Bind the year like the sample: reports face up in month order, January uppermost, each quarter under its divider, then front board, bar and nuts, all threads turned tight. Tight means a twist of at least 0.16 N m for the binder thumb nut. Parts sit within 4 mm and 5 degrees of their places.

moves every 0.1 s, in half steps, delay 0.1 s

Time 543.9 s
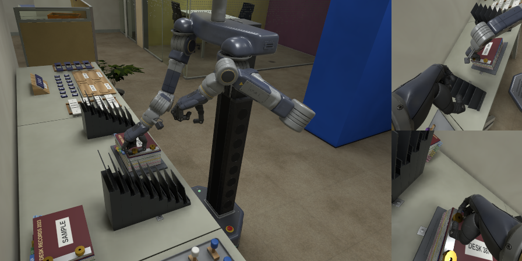C530 R447676502500600500406500465009t518529606i518564608m506544564r490541557l479540552e471650583 L501620471500600500599500487023t517480606i517427608m506457574r490460566l479461560e594605468

R502498502500608500500
R502498504500578502500t499503498m500501500r500502499
hold
R502496504500506500500
hold
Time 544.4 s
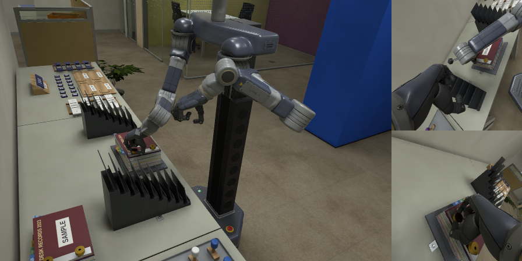C530 R447676502500600500413500549010t518529606i518564608m506545563r490543556l478541551e474641565 L501620471500600500599500487023t517480606i517427608m506457574r490460566l479461560e594605468

Ri501493497
R500498502500492500500t500501499i501497499
R500498502500478500500t500499500i500501500
R500498504498454500500t500498500i500502500
R498500504498430500500t499497500i499503500e481532558
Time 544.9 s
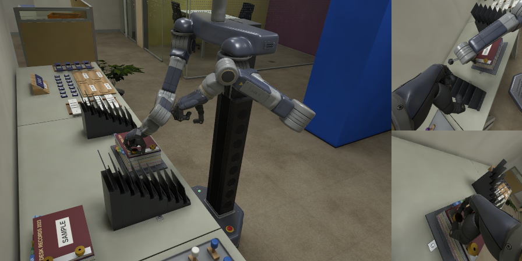C530 R447675502500600501410500543011t518529606i518565608m506545563r490543556l478541551e474642567 L501620471500600500599500487023t517480606i517427608m506457574r490460566l479461560e595605468

R498500502500410500500t499496500i499503499
R500500502500398498500t499494501i499505499m500499504r500499502l500499502
R502500502500392498500t499494501m500499506r500498506l501498505
R502498502500390500500t500498500m500500506r500499504l500499504
R500498502498392500500i500501500m500500506r500497504
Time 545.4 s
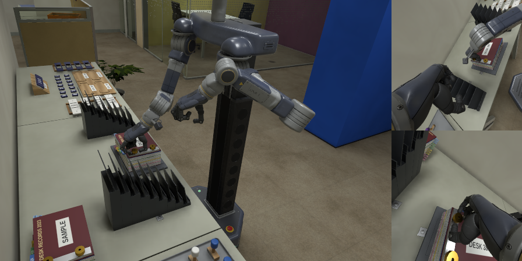C530 R447676502501600501408501460020t517522607i517570607m506544566r490542558l478540553e471651587 L501620471500600500599500487023t517480606i517427608m506457574r490460566l479461560e594605468

R500498500498394500500t500502499m500499505r500498504l500500502
R500500500498394500500m500499504
R500500500498392500500
R498500502498390500500r500500502l501500502
R500498502500390498500r500501502
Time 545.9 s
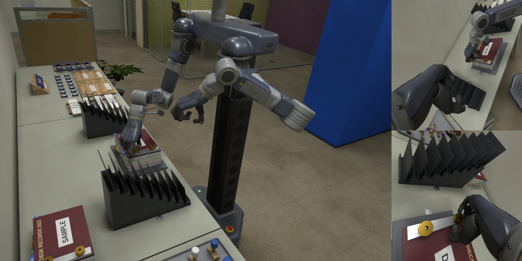C530 R447676502500600501486500401019t517523606i517571607m506543574r490539564l478540557e467653597 L501620471500600500599500487023t517480606i517427608m506457574r490460566l479461560e595605468

R500498502500390498500
R500498502500390498500l500500501
R502498502500390498500
R502498502500390498500
R502496502500418500500
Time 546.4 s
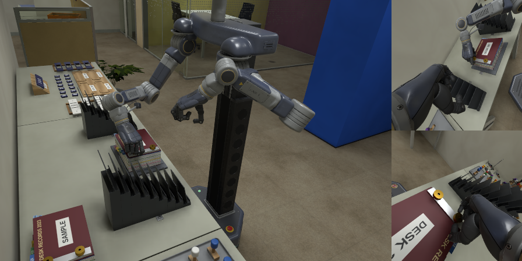C530 R447676501500600500578500438019t517523606i517571607m506543574r490540566l479540559e449639585 L501620471500600500599500487023t517480606i517427608m506457574r490460566l479461560e595605468

R502494502500464500500
R502498504500492500500
hold
hold
hold
